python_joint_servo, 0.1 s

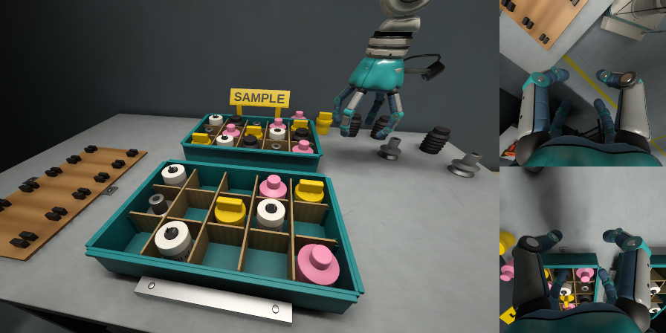R joints 60 82 -71 112 88 -74 -59, 403 -390 119, 0 0 -100, -22 98 0, 79, tips 0 -46 123, 46 0 123, 0 46 123, -46 0 123. L joints 74 86 -74 118 -84 80 -72, 391 365 198, 1 0 -100, -50 -87 0, 56, tips 0 35 123, 35 0 123, 0 -34 123, -35 0 123. Torso joints 524. Base. Head -23 37. Camera 156 -34 282, 74 -31 -60, -39 -92 0
right.servo_j([1.051, 1.428, -1.248, 1.947, 1.528, -1.296, -1.034])
right.gripper.move(0.079)
right.move_thumb(0.000, -0.046, 0.123)
right.move_index(0.046, 0.000, 0.123)
right.move_middle(0.000, 0.046, 0.123)
right.move_ring(-0.046, 0.000, 0.123)
left.servo_j([1.289, 1.505, -1.297, 2.064, -1.463, 1.393, -1.257])
left.gripper.move(0.056)
left.move_thumb(0.000, 0.035, 0.123)
left.move_index(0.035, 0.000, 0.123)
left.move_middle(0.000, -0.034, 0.123)
left.move_ring(-0.035, 0.000, 0.123)
torso.move(0.524)
base.move(0.000, 0.000, 0.000)
head.move(-0.401, 0.641)

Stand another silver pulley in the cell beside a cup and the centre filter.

right.servo_j([0.987, 1.535, -1.232, 1.845, 1.586, -1.250, -1.253])
right.gripper.move(0.080)
right.move_thumb(0.000, -0.047, 0.123)
right.move_middle(0.000, 0.047, 0.122)
left.move_index(0.034, 0.000, 0.123)
